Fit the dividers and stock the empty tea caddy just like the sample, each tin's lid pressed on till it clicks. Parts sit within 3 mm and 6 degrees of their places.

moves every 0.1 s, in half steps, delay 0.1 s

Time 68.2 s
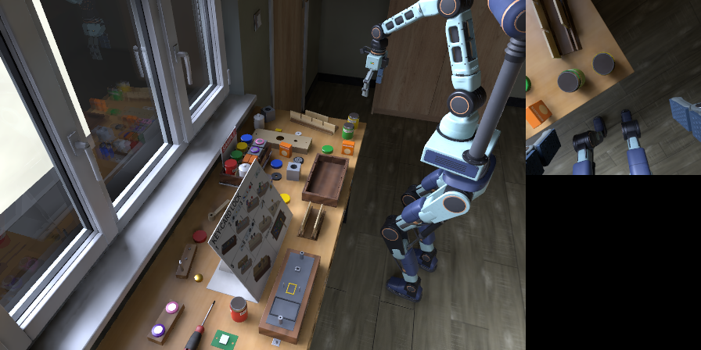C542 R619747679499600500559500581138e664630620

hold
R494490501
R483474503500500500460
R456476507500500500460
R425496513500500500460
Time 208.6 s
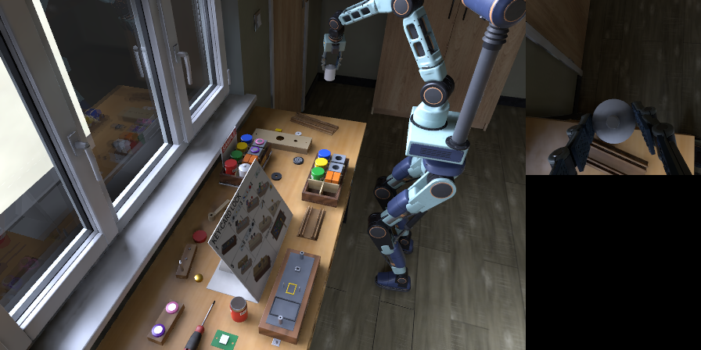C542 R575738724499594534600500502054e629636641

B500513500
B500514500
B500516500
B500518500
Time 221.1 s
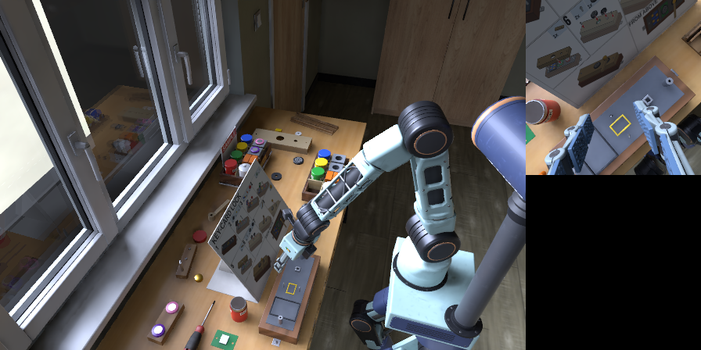C542 R507762442477594524570499572059e578626423

R411508437500464502500
R408510443500464502500
R407510447498464502500
R403510450498464502500
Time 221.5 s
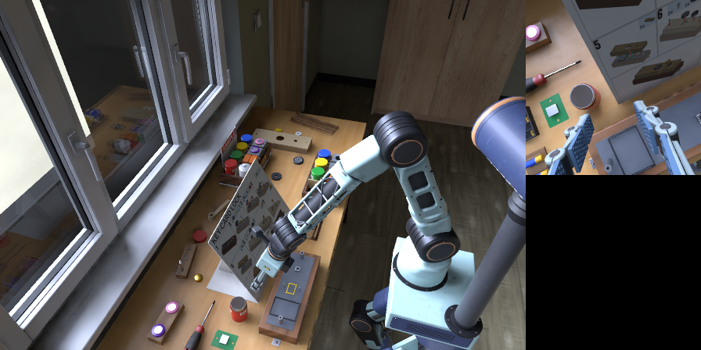C542 R487764429471594516547499588059e566630422

R402512456500466502500
R399514460500466502500
R398516464498466502500
R399516470498468502500
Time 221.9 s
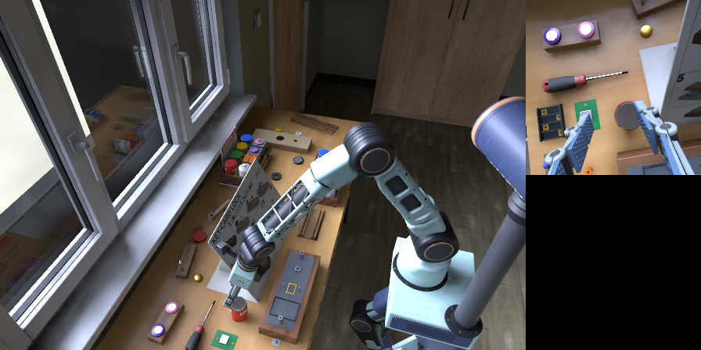C542 R465766419468594508523499597059e551639425

R399516474500470502500
R397518476500472502500
R394520479500474502500
R393522483500476502500
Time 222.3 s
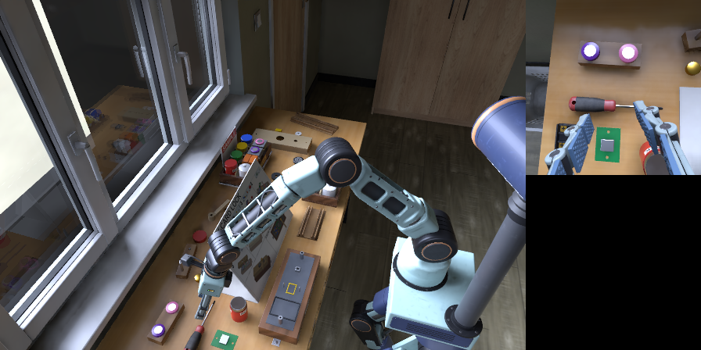C542 R442770412467594500500500600059e537652430

R397522486500478502500
R402524491499480504500
R422528496499484504500
R444526497500488502500
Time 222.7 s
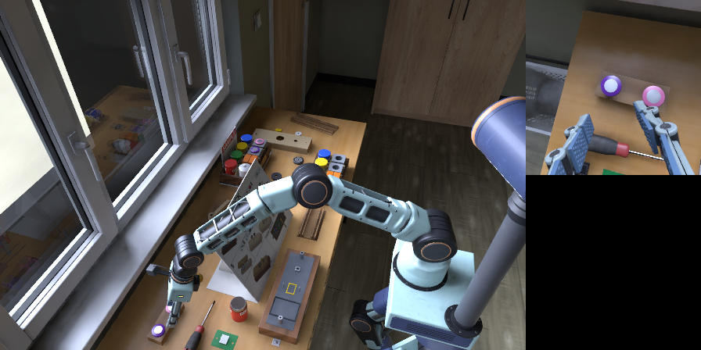C542 R421775410467594494483500599059e523672433

R472514498
R492504499
hold
hold
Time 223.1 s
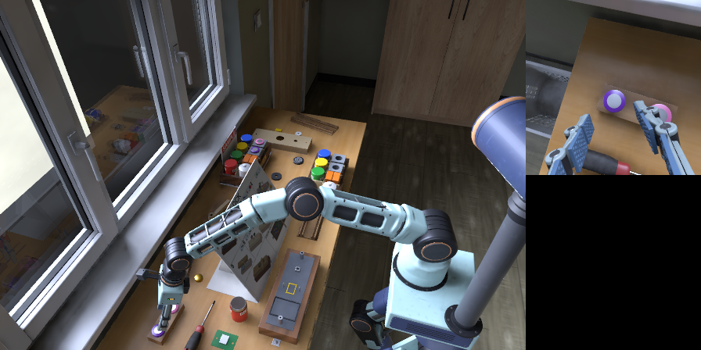C542 R415778409467594493480500598059e518682432

R482542499
R466578497500500502500
R470580495
R482546497
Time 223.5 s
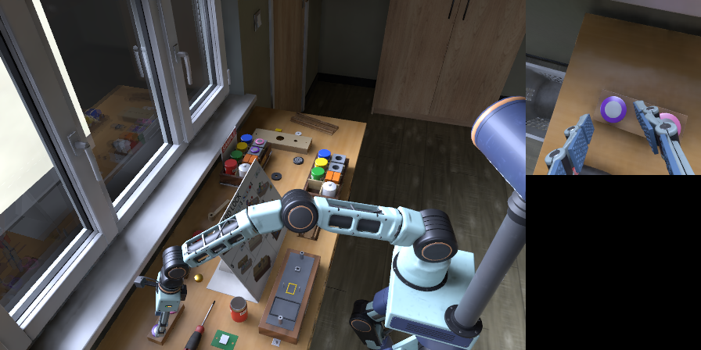C542 R411789409467594493480500598059e516691430

R490522498
R494516499
R496510497
hold
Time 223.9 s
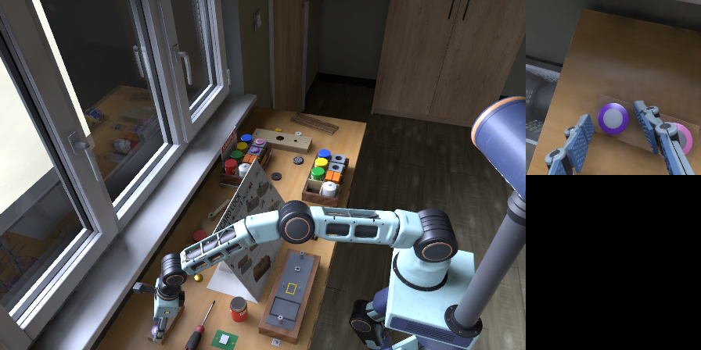C542 R409794408466594493480500598059e514700429

hold
R500498500500500500479
hold
hold
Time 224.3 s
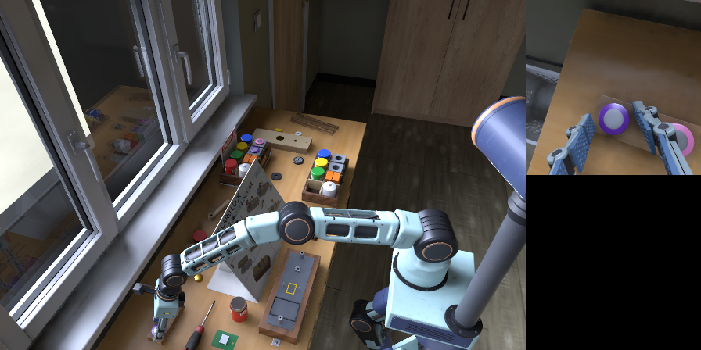C542 R409794408466594493480500598051e514700428

hold
R500496500
R500480500
R504458501
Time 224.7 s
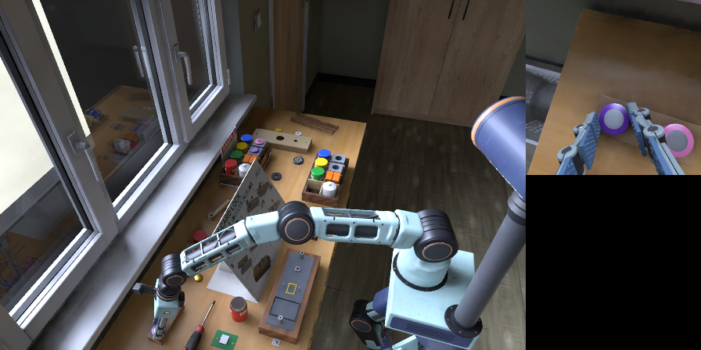C542 R409793408466594493480500598040e514700428

R520436503e515432519
R535430508e524412528
R527452506e517440519
Re507482507
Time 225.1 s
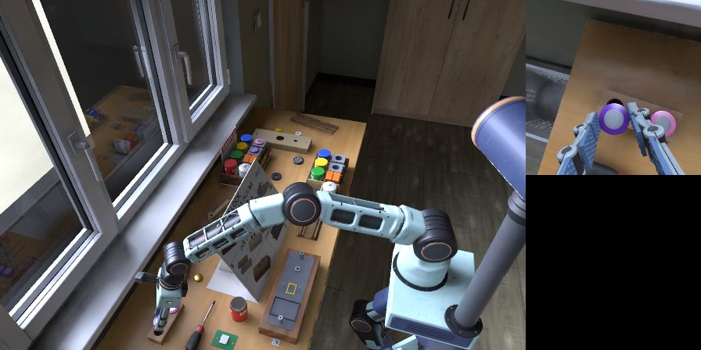C542 R413780409466594493480500598040e517687432

R500504500
hold
hold
hold
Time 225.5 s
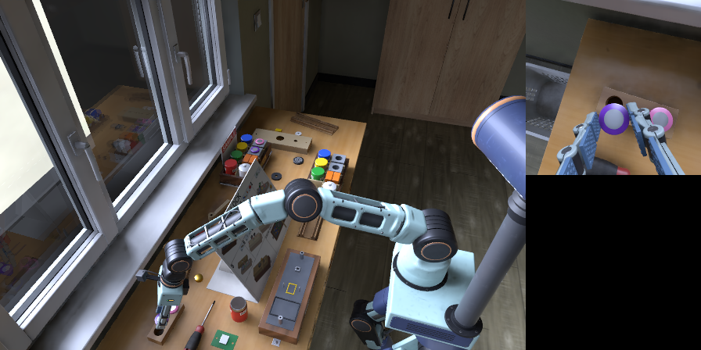C542 R414779409466594493480500598040e518684433

R538476506
R574452516
R593440525
R595454525
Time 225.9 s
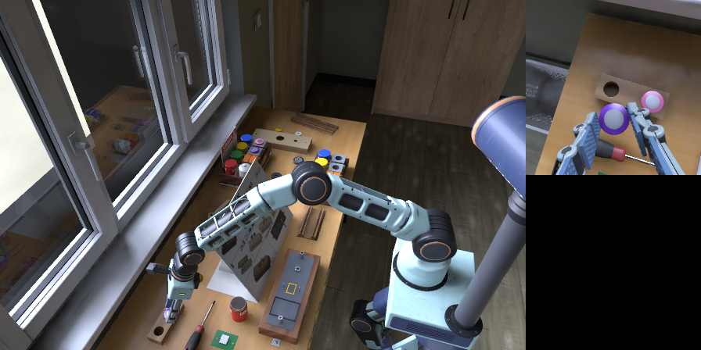C542 R425773412465594493480500598040e523673436

R595460527
R596462531
R596464535
R594468535
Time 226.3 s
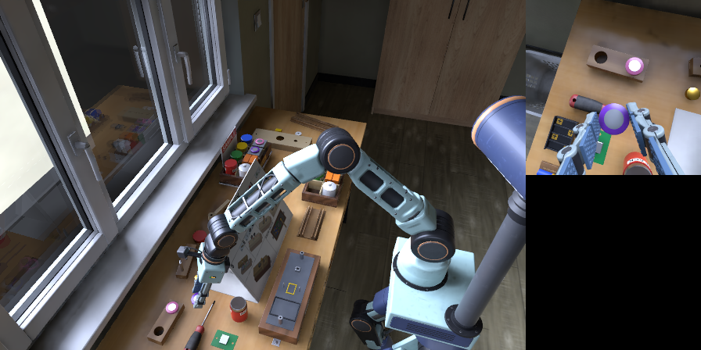C542 R446764418465594493480500598040e538652441

R593470539
R594470543
R594472547
R592474547
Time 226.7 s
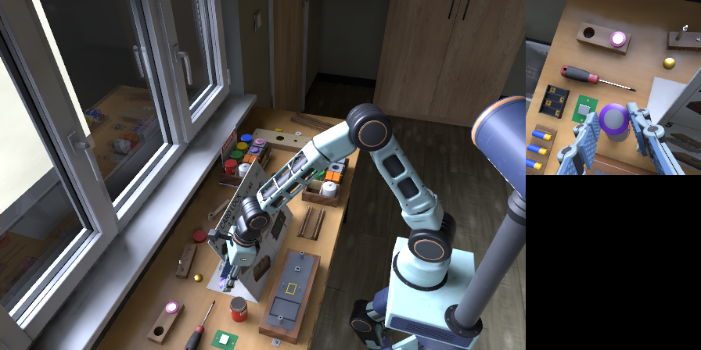C542 R466757427465594493480499598040e555638445

R591476551
R589478554498500498500
R586480556
R584482560
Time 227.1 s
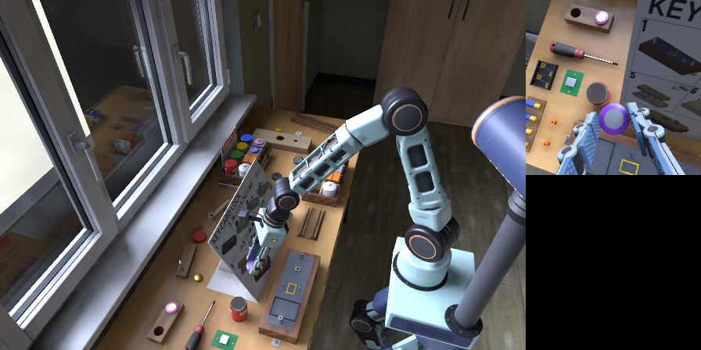C542 R487752439466594493480500598040e574630447

R581484561
R579486563
R579486565e561488473
R578486569e548490463
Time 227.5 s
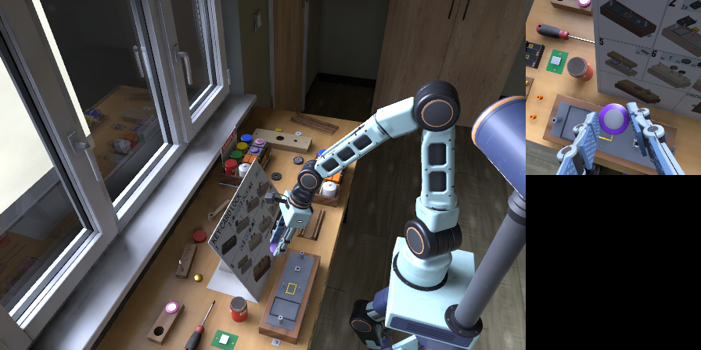C542 R505749452466594493480500598040e590625444

R579490577500500500500e529490454
R577492579
R573494578
R572494582
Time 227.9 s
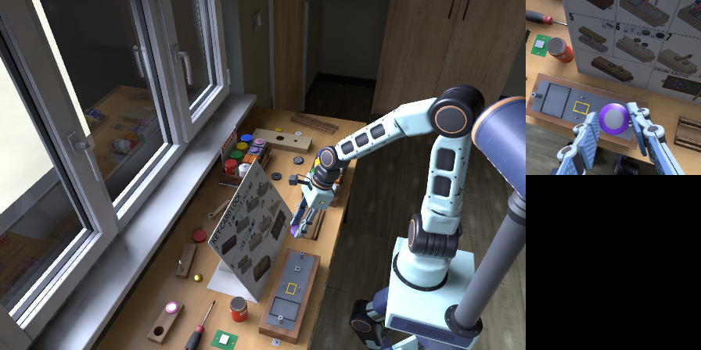C542 R521747468466594493480500598040e597623435

R568496586
R565500587
R563502589
R558504592e537512562
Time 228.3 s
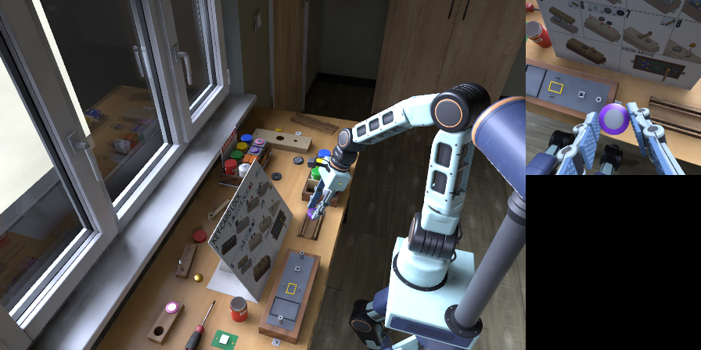C542 R536746487465594493480500598040e601623439

R554506592e540518569
R552506593e538520567
R548508595
R548510597
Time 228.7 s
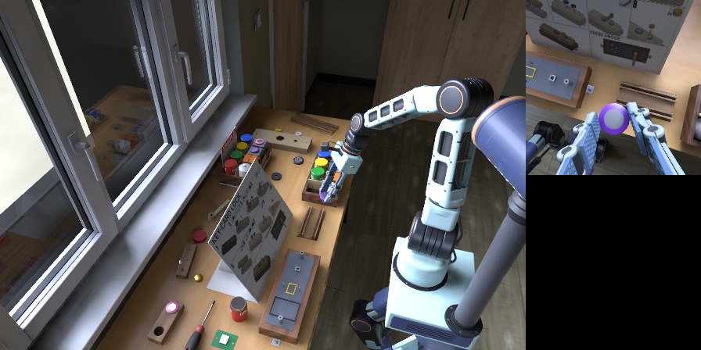C542 R548747508466594493480500598040e609627454

R543512598
R539514597
R535516599
R533518598
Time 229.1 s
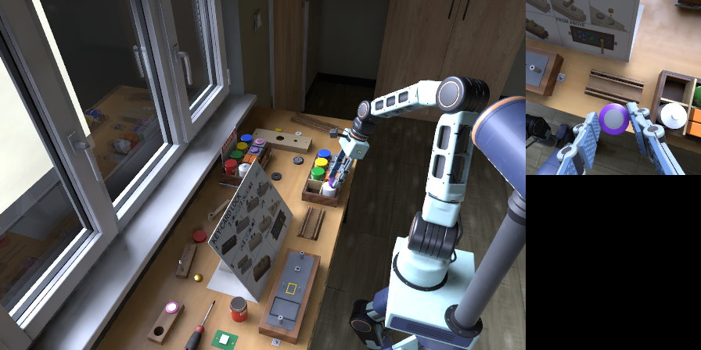C542 R557750529466594492480501598040e616634469

R529520600
R527522601502502498500
R525524601
R523526601
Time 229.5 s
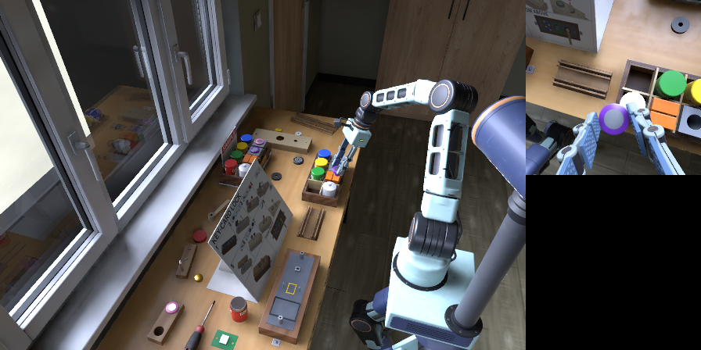C542 R564754551466594493480501598040e619646484

R519530600
R515534599
R511540597
R508542590
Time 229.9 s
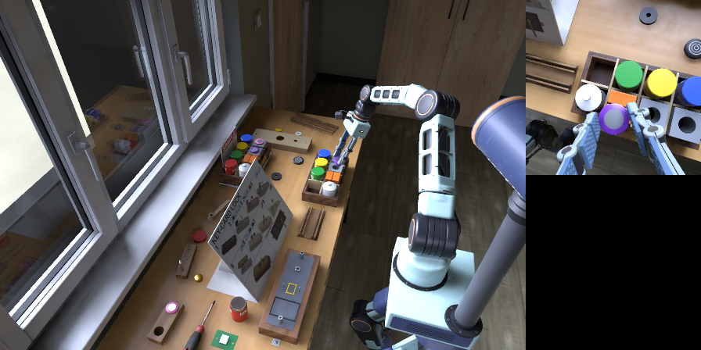C542 R568761574466594492480501598040e617662499

R505544570
R501542545
R499524520
hold
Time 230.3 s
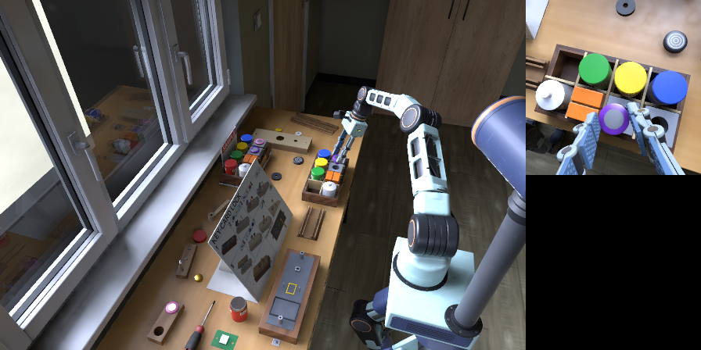C542 R569770587466594493480501598040e613680509

R500498502
hold
R500500500
R500500500500498500500
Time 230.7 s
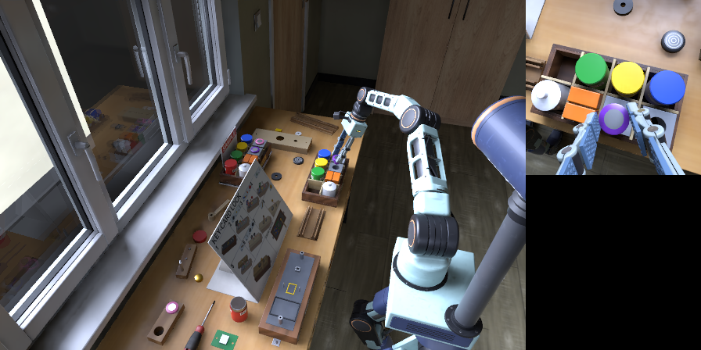C542 R569771587466594494480500598040e612681510

R500506500500486500500
R498514502500474500500
R497520504500468500500
R497520504500466500500
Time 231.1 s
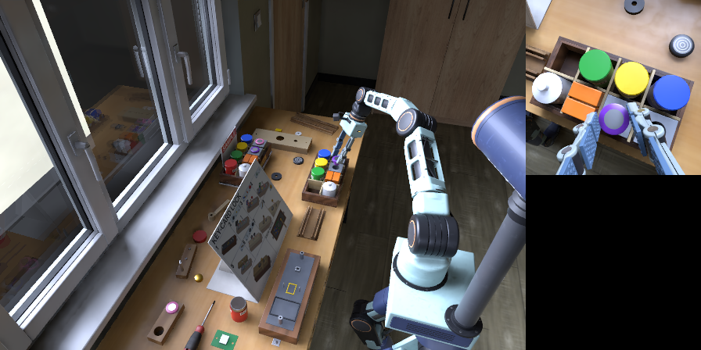C542 R569772587467594489467500595040e611685511

R500528502500478500500
R500536500500492500500
R500530500
R500518500
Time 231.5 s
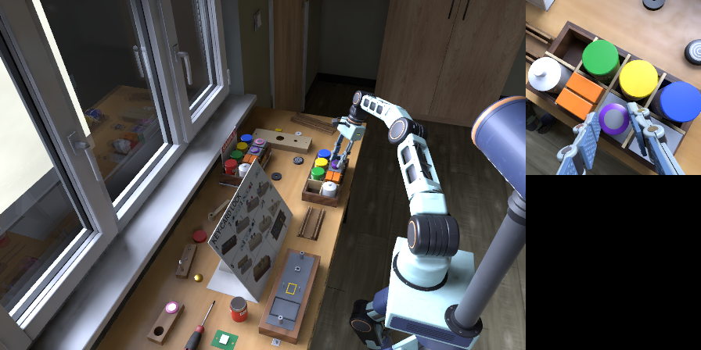C542 R569779588469594485455500589040e607695514

R500512500
R502510500
R500506500
hold
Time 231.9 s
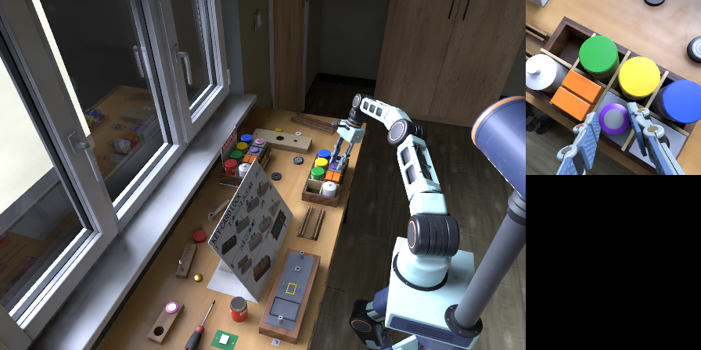C542 R569782588469594485455499589040e607697514

hold
hold
R500500500500500500508
hold
hold
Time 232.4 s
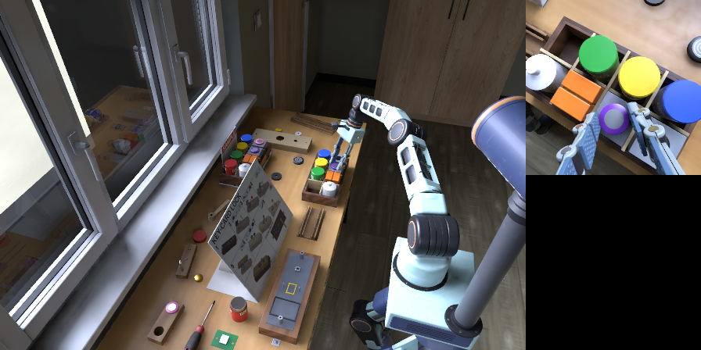C542 R569782588469594485455499589045e607697514

hold
R500498500
R498482498
R495460493500500500511
R477444476500502500500e515438482
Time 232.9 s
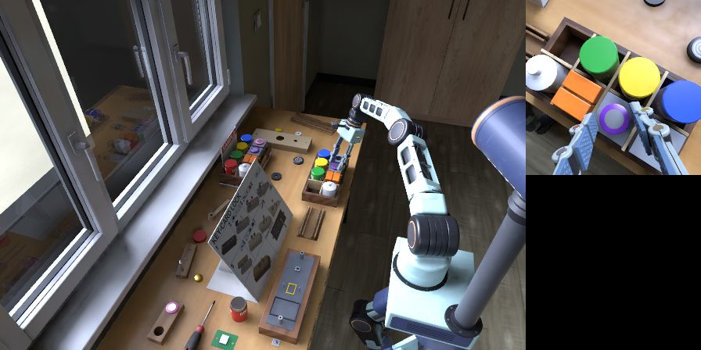C542 R568780588469594485455499589048e607695514

R458436455500504498500
R447438439502504498500
R442442432500504498500
R438446428500504500500
